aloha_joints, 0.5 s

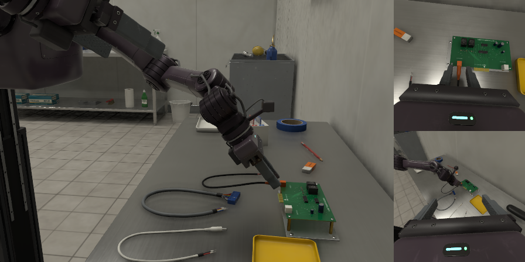R joints -37 74 66 112 -72 37 -123, 446 -348 1174, 49 71 -50, 84 -54 4, 110. L joints 52 4 -62 65 -34 -66 -85, 656 -40 870, 61 4 -79, 7 -100 0, 32. Torso joints 745. Camera 640 -813 1201, -20 94 -28, 98 20 0
[0.906, 0.076, -1.084, 1.134, -0.590, -1.156, -1.480, 0.29, -0.646, 1.292, 1.148, 1.946, -1.249, 0.652, -2.148, 1.00, 0.745]

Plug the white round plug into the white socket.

[0.836, 0.113, -0.920, 1.334, -0.760, -1.313, -1.445, 0.29, -0.686, 1.150, 1.061, 2.070, -1.164, 0.523, -2.162, 0.65, 0.745]
